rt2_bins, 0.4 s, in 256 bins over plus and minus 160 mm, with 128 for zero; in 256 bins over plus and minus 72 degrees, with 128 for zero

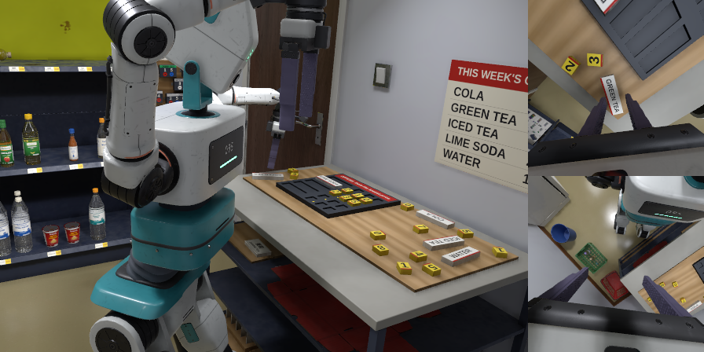R 340 -153 424, 0 0 -100, 0 100 0, 128. L 57 667 73, -13 -5 -99, 27 -96 1, 45. Base. Camera 536 -972 584, -28 91 -31, 95 31 5

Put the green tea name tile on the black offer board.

0 128 128 128 128 128 128 0 120 132 115 129 129 136 166 128 128 128
